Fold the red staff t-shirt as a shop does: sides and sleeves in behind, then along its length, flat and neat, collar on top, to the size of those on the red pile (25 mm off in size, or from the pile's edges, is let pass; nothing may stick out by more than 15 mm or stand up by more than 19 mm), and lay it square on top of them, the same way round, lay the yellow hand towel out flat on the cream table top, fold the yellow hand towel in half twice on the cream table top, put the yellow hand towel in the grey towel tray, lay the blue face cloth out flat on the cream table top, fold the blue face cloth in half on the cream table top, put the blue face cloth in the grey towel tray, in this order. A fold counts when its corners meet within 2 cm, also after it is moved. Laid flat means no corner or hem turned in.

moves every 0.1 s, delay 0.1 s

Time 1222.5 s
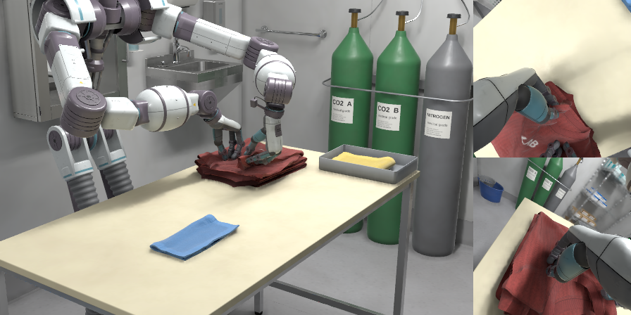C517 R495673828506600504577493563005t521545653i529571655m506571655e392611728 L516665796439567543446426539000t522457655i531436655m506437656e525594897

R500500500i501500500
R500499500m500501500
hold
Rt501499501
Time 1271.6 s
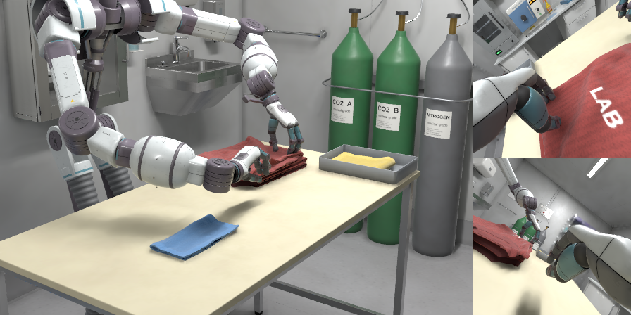C517 R521668758543567560539426555007t521544653i530572655m506572655e387628737 L546672844500600500419500559044t522474653i530410654m506410654e514584970

L500504501
L500499500
L500499500i500500501m500499501
hold
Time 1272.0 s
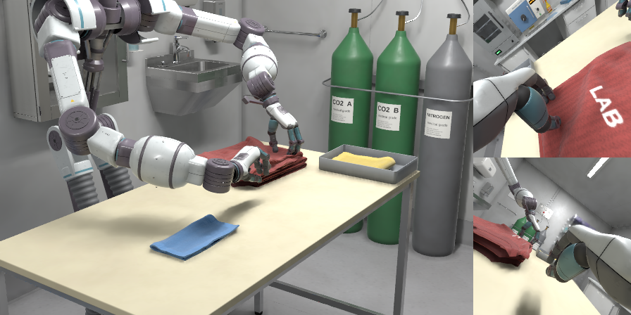C517 R521668758543567560539426555007t521544653i530572655m506572655e387628737 L546673844500600500419500559043t522474653i530410654m506410654e514584970

hold
Li499500500
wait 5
Li501499499
L501500501500499500500
L502500502
L502501503
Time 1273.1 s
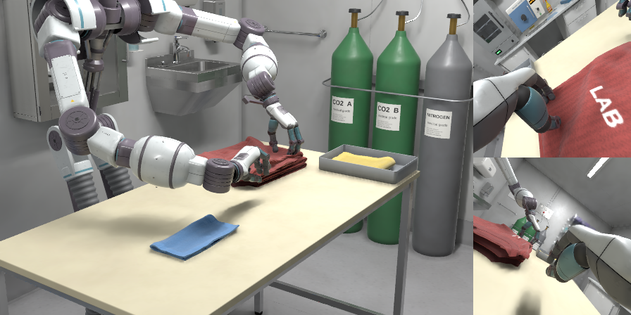C517 R521668758543567560539426555007t521544653i530572655m506572655e387628737 L546673844500600500419500558044t522474653i530410654m506410655e514584970

L503501504
L503500505
L503500505
L503501504i500501501
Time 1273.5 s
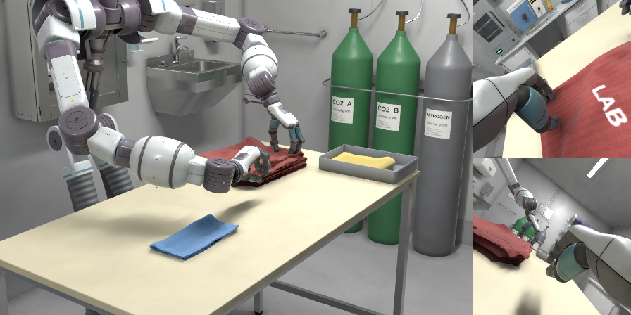C517 R521668758543567560539426555007t521544653i530572655m506572655e387628737 L547673846500600500418500558044t522474653i530409654m506410655e514584971

L504501504
L503500504t499500501i499501501
L503500504
L503500503
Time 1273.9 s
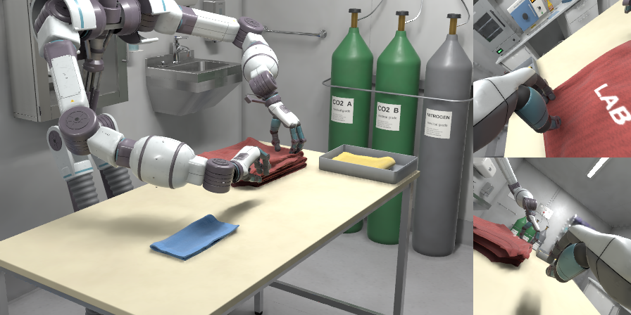C517 R521668758543567560539426555007t521544653i530572655m506572655e387628737 L549673848500600500418500558044t522474653i530410655m506410655e513583973

L502501503
hold
Li500500499
Lt500500499
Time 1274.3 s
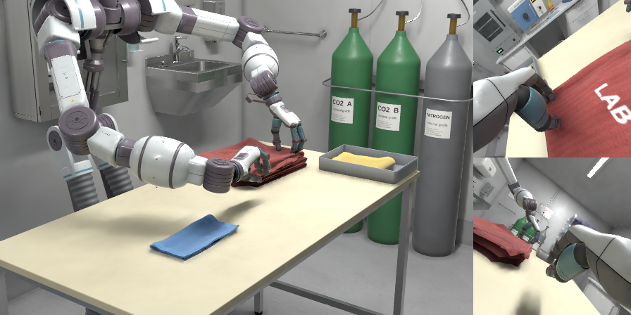C517 R521668758543567560539426555007t521544653i530572655m506572655e387628737 L549673849500600500418500558044t521474654i529410655m506410655e513583974

hold
L500499500i500499500
L500497500t499501500
L501493500m500500499
L500489499
L500486499t501500500
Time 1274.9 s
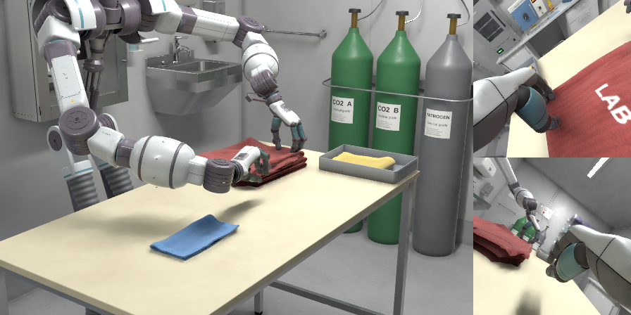C517 R521668758543567560539426555007t521544653i530572655m506572655e387628737 L549671849500600500418500558044t521475653i529410654m506410655e513582974

L499486499t501500500
L498486498m500500501
L495488492
L491490485
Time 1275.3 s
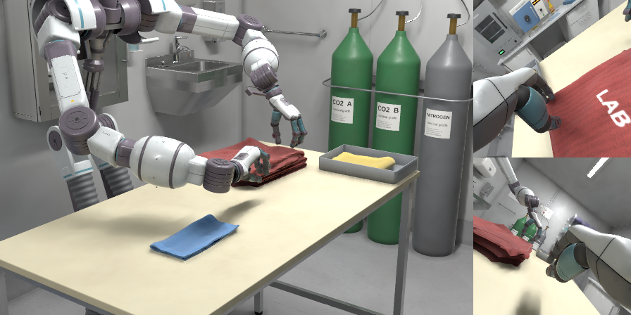C517 R521668758543567560539426555007t521544653i530572655m506572655e387628737 L549665848500600500418500558045t522475653i529409654m506409654e513580975

L485492476e510502483
L480492469
L478494467
L479497468
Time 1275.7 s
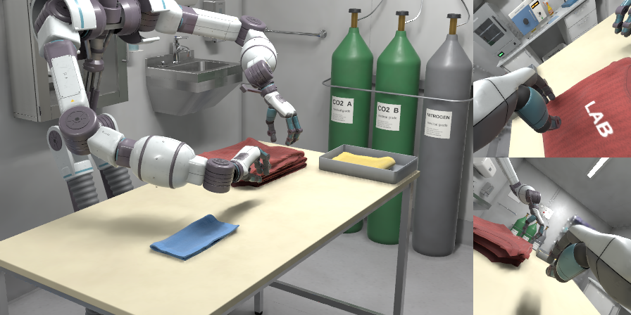C517 R521668758543567560539426555007t521544653i530572655m506572655e387628737 L543661839500600500419500558045t522475653i529409654m506410655e516582968

L481499470
L482500471
L483501470e509509471
L483502470e508508469
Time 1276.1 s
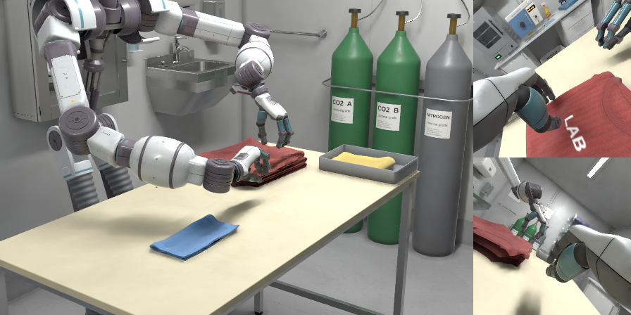C517 R521668758543567560539426555007t521544653i530572655m506572655e387628737 L534660825500600500418500558045t522475653i529409654m506410655e520588955

L484502471e507509471
L485503475e505510475
L489503482e503508482
L493500489e501504489
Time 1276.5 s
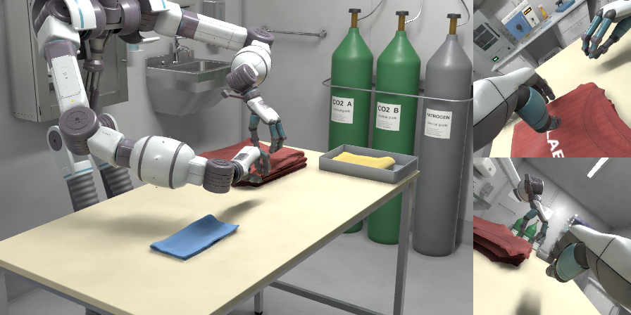C517 R521668758543567560539426555007t521544653i530572655m506572655e387628737 L527662813500600500418500558045t522475653i529409654m506410655e524591942

L497500496e501502496
L499501499e500501499
L500501500e500500501
hold
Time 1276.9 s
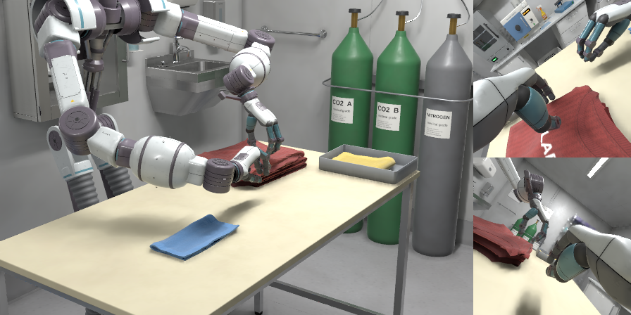C517 R521668758543567560539426555007t521544653i530572655m506572655e387628737 L525662810500600500418500558045t522475653i529409654m506410655e524593939

hold
hold
L499501500
L498503500
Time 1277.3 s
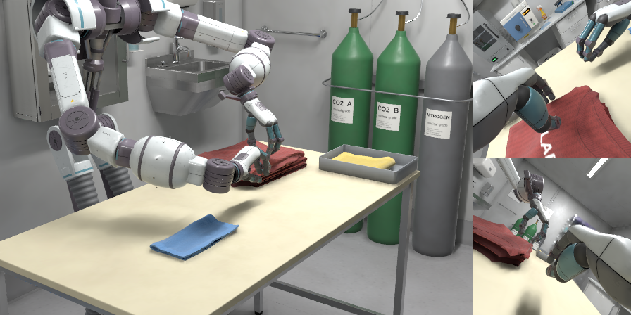C517 R521668758543567560539426555007t521544653i530572655m506572655e387628737 L526662810500600500418500558045t522475653i529409654m506410655e524593939

L497505500500501500500
L497504499
L497504500
L497505500
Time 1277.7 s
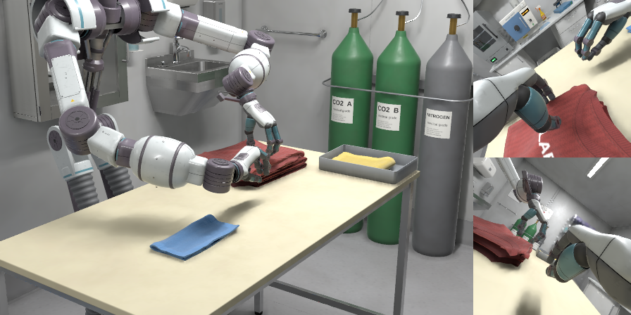C517 R521668758543567560539426555007t521544653i530572655m506572655e387628737 L524663810500600500419500559045t522475653i529409654m506410655e524594939

L498506501
L498506501
L499505501
L500506501
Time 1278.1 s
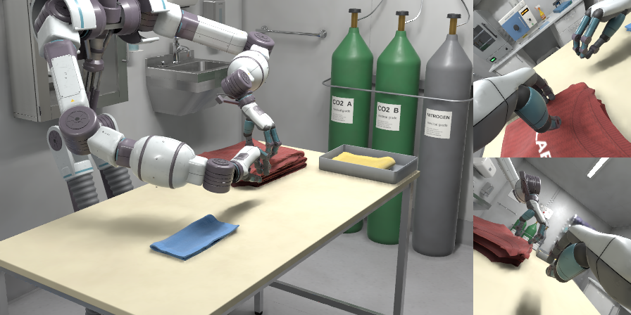C517 R521668758543567560539426555007t521544653i530572655m506572655e387628737 L523666810500600500419500559045t522475653i529409654m506410655e523595939

L500506500
L500506500
L500505500
L500506500
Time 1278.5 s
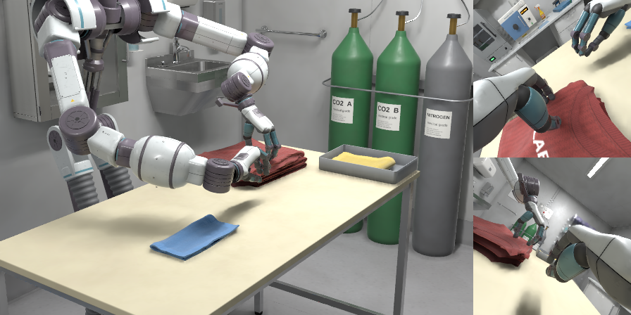C517 R521668758543567560539426555007t521544653i530572655m506572655e387628737 L523668810500600500419500559045t522475653i529409654m506410655e523596939

L501506499
L501506499
L501505499
L500506500
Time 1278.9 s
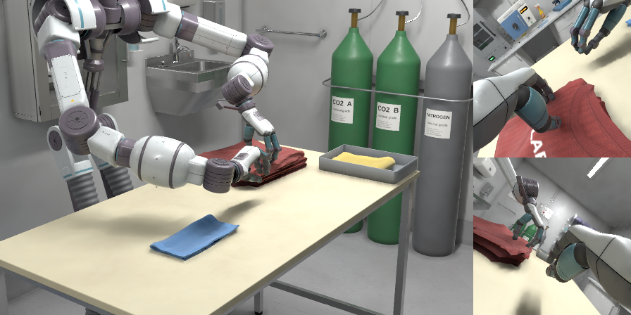C517 R521668758543567560539426555007t521544653i530572655m506572655e387628737 L524671810500600500419500559045t522475653i529409654m506410655e522597939

L500506500
L501506500
L501505499e501499499
L500505499t500499500
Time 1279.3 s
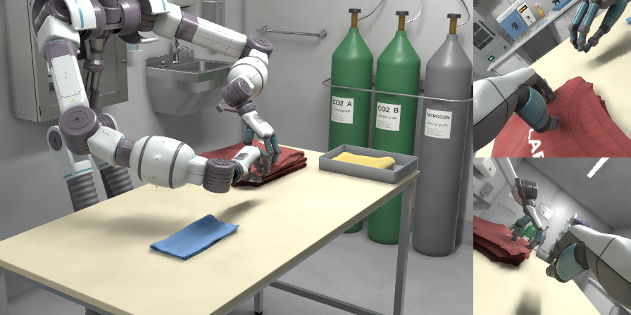C517 R521668758543567560539426555007t521544653i530572655m506572655e387628737 L524673810500600500419500559045t522475653i529410654m506410655e522598938

L500499500
Li501500500
Lm500499500
hold
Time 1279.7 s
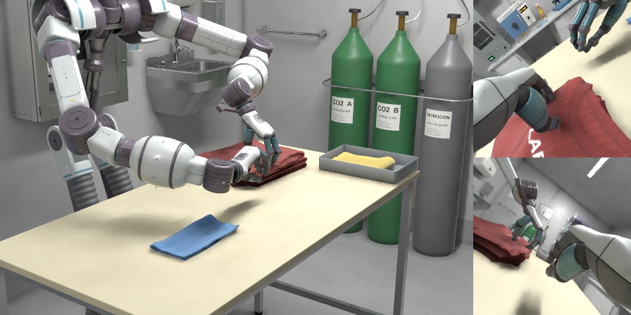C517 R521668758543567560539426555007t521544653i530572655m506572655e387628737 L524673810500600500419500559044t522474653i530410654m506410655e522598938

Li500500501
Lt499499500
hold
L500499500t500497500i500503500m500503500
L500495500t500495500i500507499m500505500
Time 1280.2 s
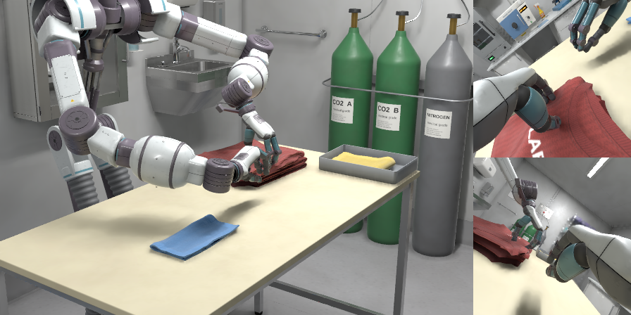C517 R521668758543567560539426555007t521544653i530572655m506572655e387628737 L524673810500600500419500559043t521474653i530410655m506410654e522598938

L500490500i500507499m500505500
L500485500t500496500i500506500m500505500
L500482500t500496500m500505500
L500483500t500496500i500501500
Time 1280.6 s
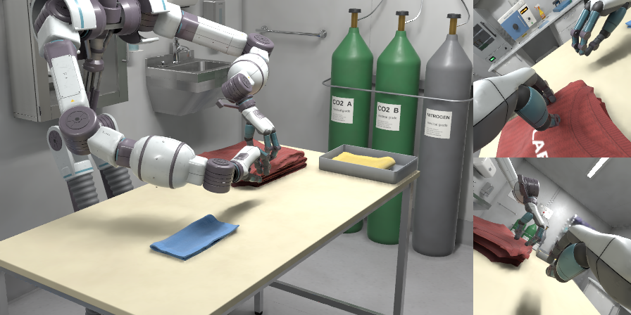C517 R521668758543567560539426555007t521544653i530572655m506572655e387628737 L524668810500600500419500559031t521469653i530418655m506416654e523596939

L501486502499501500500t500495499i500504499m500502499
L501489505500502500500t500499500i499500500m500501500
L499491510500505500500i500499500
L498492515500508500500t500501500
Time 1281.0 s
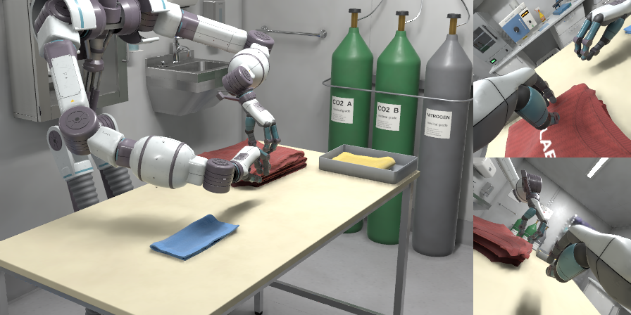C517 R521668758543567560539426555007t521544653i530572655m506572655e387628737 L524662811500600500420500560025t521465653i530420654m506419654e523594941

L499493520500511500500
L498493523500514501500
L498493527500516501500m500499500
L498494529500517501500
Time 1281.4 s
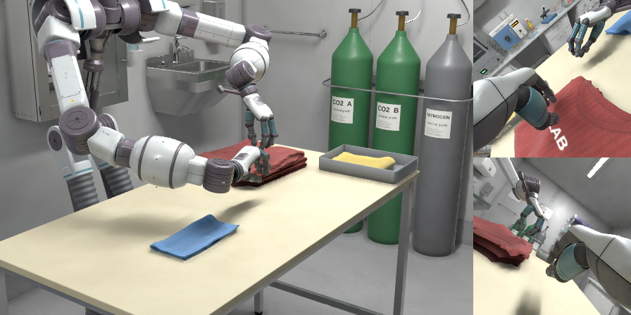C517 R521668758543567560539426555007t521544653i530572655m506572655e387628737 L523659820500600500433500574026t521466653i530419654m506419654e521588952

L498495530500517500500
L497496529499517500500
L496497528500517501500
L497498527500516501500
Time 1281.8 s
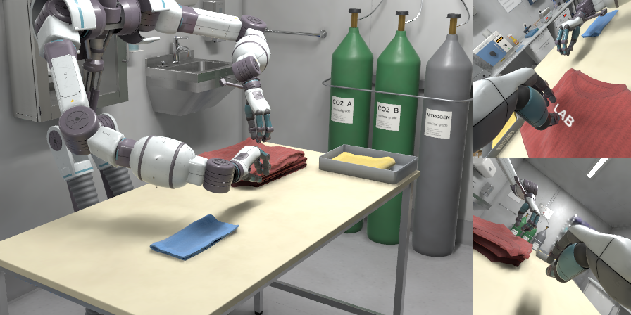C517 R521668758543567560539426555007t521544653i530572655m506572655e387628737 L522657833501600499454501589026t521466653i530419654m506418654e516581968

L497499525500516501500e489481524
L496501524500516501500
L495502525500516501500
L495504527501516501500
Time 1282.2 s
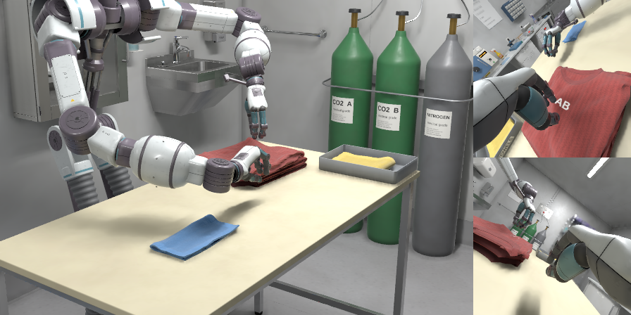C517 R521668758543567560539426555007t521544653i530572655m506572655e387628738 L520657844501600499477501597026t521466653i530419654m506418654e511573979

L495503527500517501500
L494504527500518501500
L494505526500517501500
L494505524500516501500
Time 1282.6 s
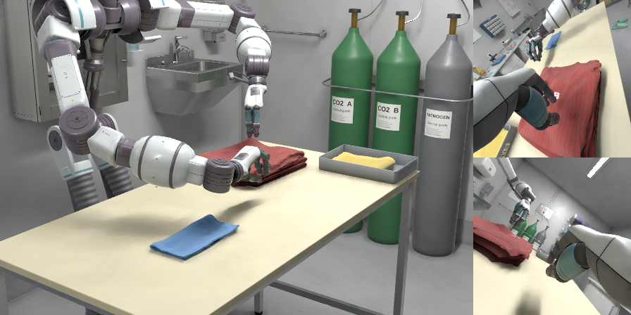C517 R521668758543567560539426555007t521544653i530572655m506572655e387628738 L517658857500600499505501600026t521466653i530419654m506418654e504568989

L494504521501514500500
L495504518501513500500
L497503514500510501500
L498502510500506501500
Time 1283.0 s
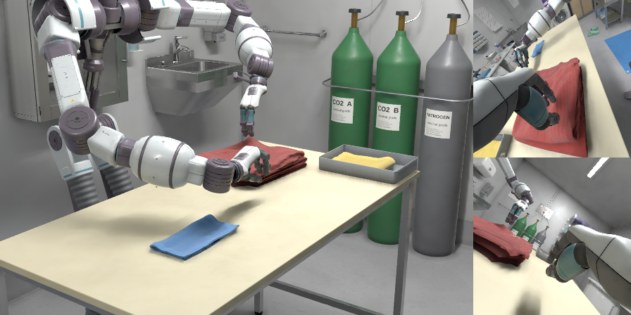C517 R521668758543567560539426555007t521544653i530572655m506572655e387628738 L515660864501600499523501597026t521466653i530419654m506418654e502567992

L498502506501504501500
L499501502
hold
hold
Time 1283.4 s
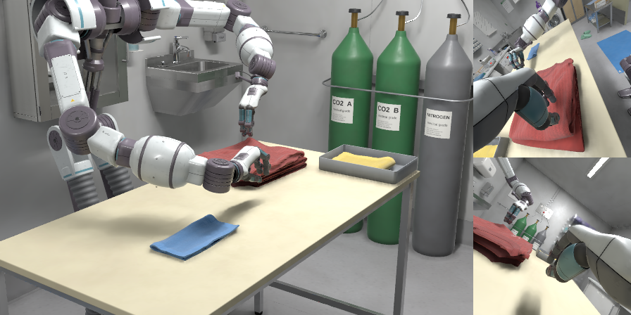C517 R521668758543567560539426555007t521544653i530572655m506572655e387628738 L514660866500600499527501596026t521466653i530419654m506418654e501567993

hold
L500501501
L499504501
L498505501500499499500
L498505502
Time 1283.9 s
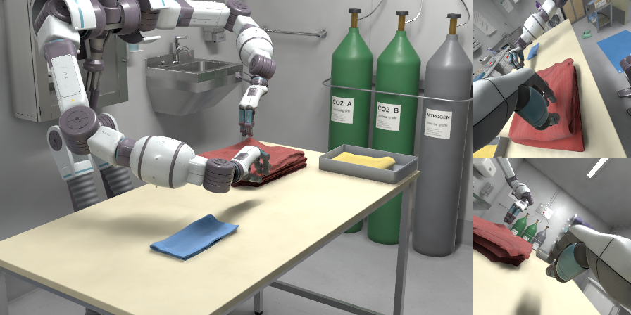C517 R521668758543567560539426555007t521544653i530572655m506572655e387628738 L514661867500600500527500596026t521466653i530419654m506418654e501567993

L499505502
L499506502
L499506501
L499506501
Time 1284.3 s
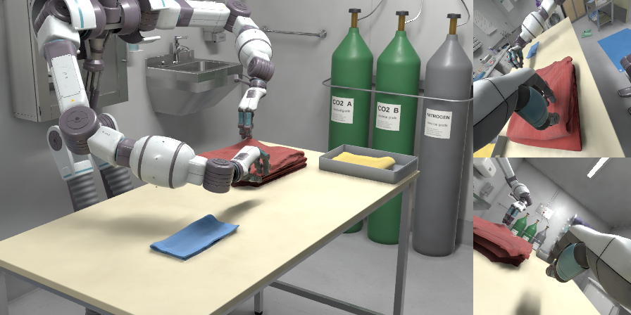C517 R521668758543567560539426555007t521544653i530572655m506572655e387628738 L514663867500600500527500596026t521466653i530419654m506418654e501567994

L499505501
L500505501
L500506501
L500506501
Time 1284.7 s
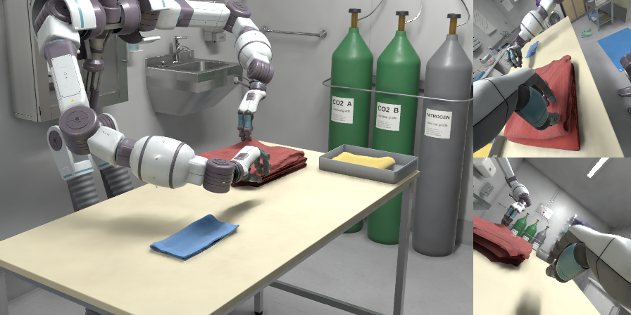C517 R521668758543567560539426555007t521544653i530572655m506572655e387628738 L513666868501600500527500596026t521466653i530419654m506418654e501568993

L500506501
L500505501
L500505501
L501505502
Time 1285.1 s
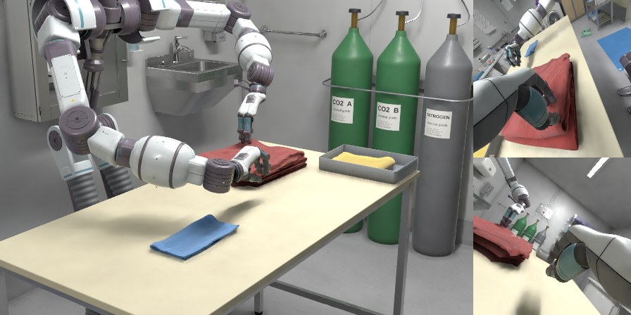C517 R521668758543567560539426555007t521544653i530572655m506572655e387628738 L513668868500600500527500596026t521466653i530419654m506418654e501569993

L501506502
L500506502
L500505502
L500505502
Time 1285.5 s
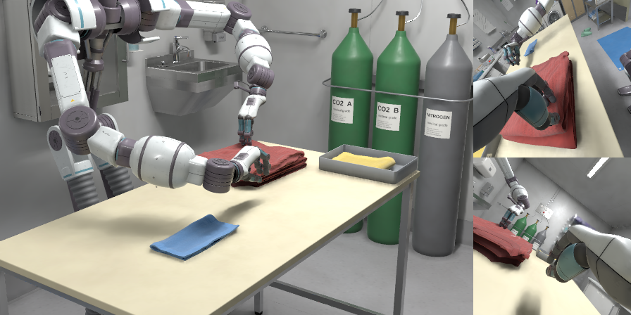C517 R521668758543567560539426555007t521544653i530572655m506572655e387628738 L514671869500600500526500596026t521466653i530419654m506418654e501569993

L500505502
L500505501
L500505500
Lt500500501
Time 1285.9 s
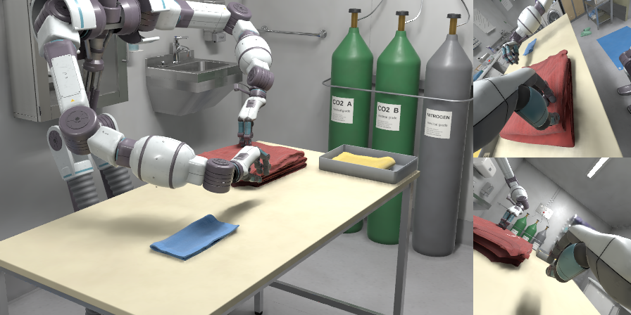C517 R521668758543567560539426555007t521544653i530572655m506572655e387628738 L514673870500600500527500596026t521465653i530419654m506418654e501570993

L500499500
hold
hold
hold
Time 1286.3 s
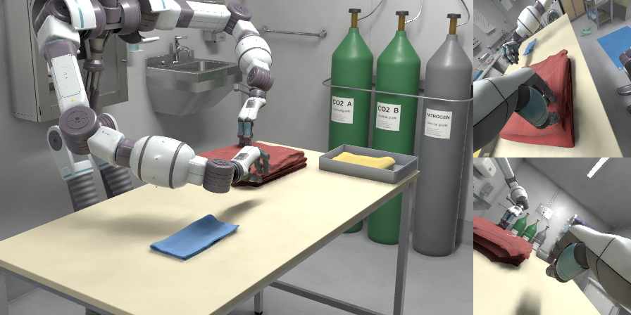C517 R521668758543567560539426555007t521544653i530572655m506572655e387628738 L513673870501600500527500596026t521465654i530419654m506418654e501570993

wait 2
L501501501
L501501502
L501500503501500501500t500501500i499500501
L501500503
L501501504m500501500
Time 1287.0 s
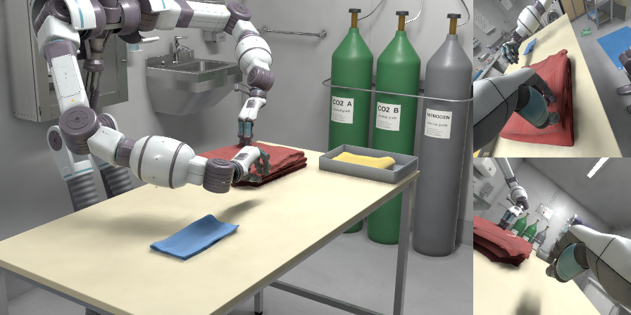C517 R521668758543567560539426555007t521544653i530572655m506572655e387628738 L514673870500600500527500596026t521465653i530418655m506418654e501570993

L500501505
L500501505t500502500i500500499
L500501504i501501499
L501501503
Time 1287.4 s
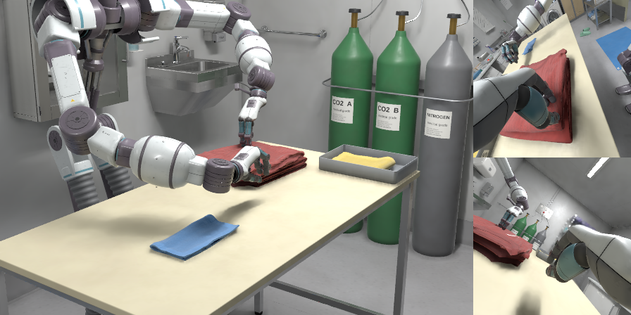C517 R521668758543567560539426555007t521544653i530572655m506572655e387628738 L514673872500600500527500596025t521465653i529418655m506419654e500569994

hold
L500500501
hold
hold
hold
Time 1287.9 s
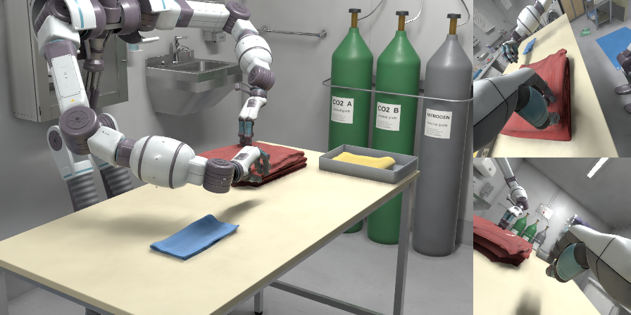C517 R521668758543567560539426555007t521544653i530572655m506572655e387628738 L514673873500600501527500596026t522466653i530419655m506419654e500569994

hold
hold
hold
hold
Lt501502500
hold
hold
Lm500499500
hold
Li499500500
Lt500501501
Lm500501500
hold
hold
Lt500501500i501500500
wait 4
Li500501500m500499500
hold
hold
L500499501499501500500
L500497501m500501500
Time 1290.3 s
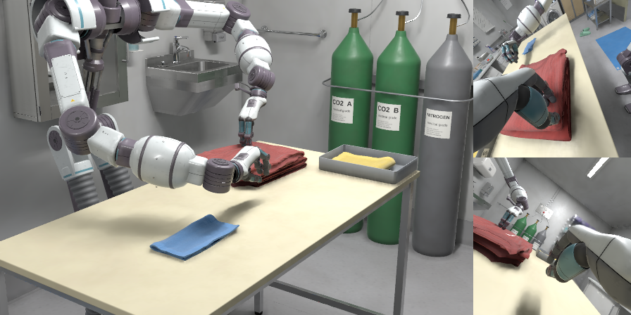C517 R521668758543567560539426555007t521544653i530572655m506572655e387628738 L514673873500600501527500596026t522465653i530419655m506418654e500569994

L500496500
L500495500t499501500i500499500
L500495500
L500493499
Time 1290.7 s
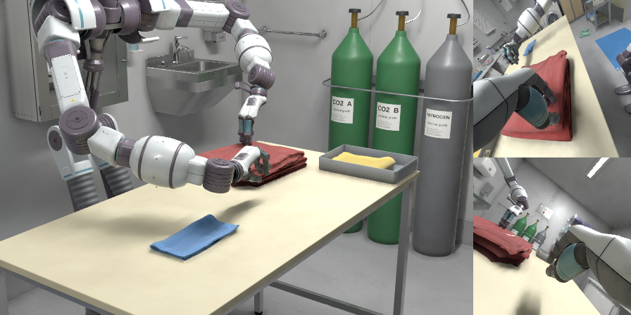C517 R521668758543567560539426555007t521544653i530572655m506572655e387628738 L514671873500600500527500596026t521466653i530419655m506419654e499568995

L500480497
L500465493500499499500t500499500
L501463488500498499500
L500470483500497500500
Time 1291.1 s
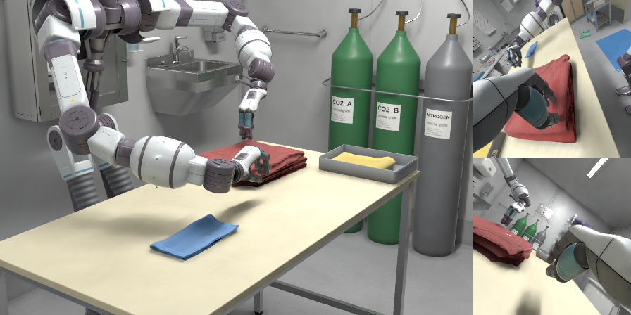C517 R521668758543567560539426555007t521544653i530572655m506572655e387628738 L514662871500600500527500596027t521466653i530418655m506419654e498566997

L501473480500497501500
L501474478500497501500
L501476479500497500500
L500480482500497500500
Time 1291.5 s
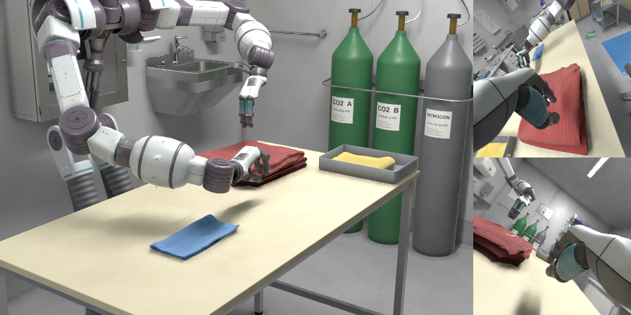C517 R521668758543567560539426555007t521544653i530572655m506572655e387628738 L514648862500600500522500598026t521465653i530418655m506419654e501566993

L500485486500498500500
L500490491500499500500
L500495495500499500500
hold
